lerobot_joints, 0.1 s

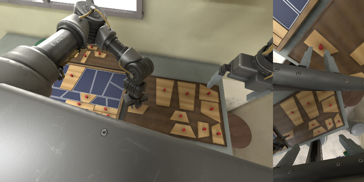R joints 132 32 -115 139 -62 22 -160, 370 -211 361, 0 1 -100, -8 -100 -1, 110. L joints 80 9 -117 120 -69 -21 55, 339 93 70, -1 0 -100, 58 -81 0, 33. Torso joints 828. Base. Camera 111 18 704, 44 14 -89, 30 -96 0
{"right_j1.pos": 132.0, "right_j2.pos": 31.8, "right_j3.pos": -114.8, "right_j4.pos": 139.3, "right_j5.pos": -62.4, "right_j6.pos": 22.0, "right_j7.pos": -160.2, "right_grip.pos": 100, "left_j1.pos": 80.5, "left_j2.pos": 8.8, "left_j3.pos": -116.7, "left_j4.pos": 119.7, "left_j5.pos": -69.1, "left_j6.pos": -21.4, "left_j7.pos": 54.5, "left_grip.pos": 30, "t1.pos": 827.9, "forward.pos": 0.0, "left.pos": 0.0, "turn_left.pos": 0.0}

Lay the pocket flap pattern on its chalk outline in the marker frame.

{"right_j1.pos": 132.0, "right_j2.pos": 31.7, "right_j3.pos": -114.8, "right_j4.pos": 139.3, "right_j5.pos": -62.4, "right_j6.pos": 22.1, "right_j7.pos": -160.2, "right_grip.pos": 100, "left_j1.pos": 79.1, "left_j2.pos": 7.5, "left_j3.pos": -117.0, "left_j4.pos": 116.6, "left_j5.pos": -68.8, "left_j6.pos": -22.0, "left_j7.pos": 53.1, "left_grip.pos": 30, "t1.pos": 828.0, "forward.pos": 0.0, "left.pos": 0.0, "turn_left.pos": 0.0}
